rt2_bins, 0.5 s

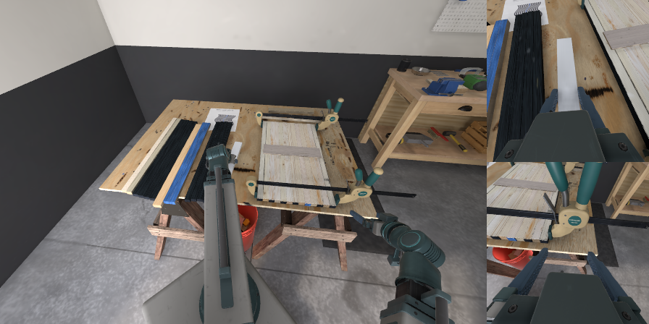R 585 88 90, 54 54 -64, 71 -70 0, 80. L 379 636 64, 51 43 -75, 64 -77 -1, 39. Camera 11 66 708, 44 57 -69, 79 -61 0

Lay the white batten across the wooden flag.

0 128 128 128 128 128 128 0 168 106 128 128 129 58 172
